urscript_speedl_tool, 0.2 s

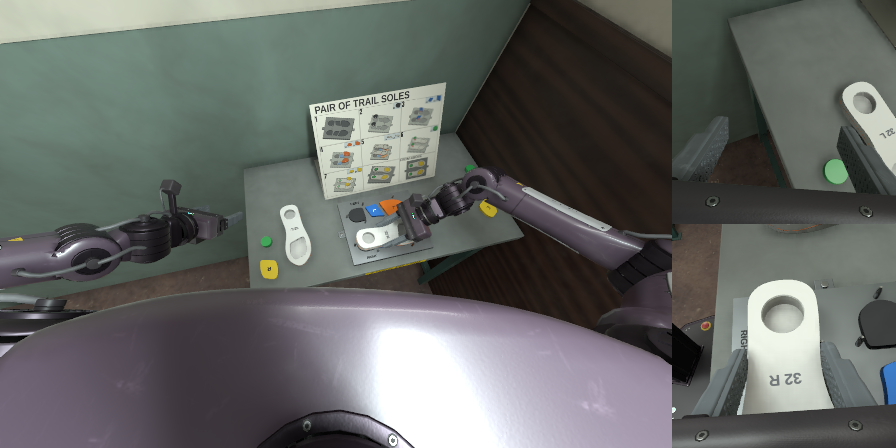R 143 608 273, -72 67 -15, -21 0 98, 57. L -303 518 296, 16 72 68, 98 -1 -22, 86. Base. Camera 1533, 0 89 45, 100 0 0

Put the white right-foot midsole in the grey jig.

speedl(in_tool([-0.006, 0.005, 0.000, 0.00, 0.00, 0.00]), a=5) # right
rq_move(131) # right
speedl(in_tool([0.000, 0.000, 0.000, 0.00, 0.00, 0.00]), a=5) # left
rq_move(55) # left
set_base([0.000, 0.000, 0.00])
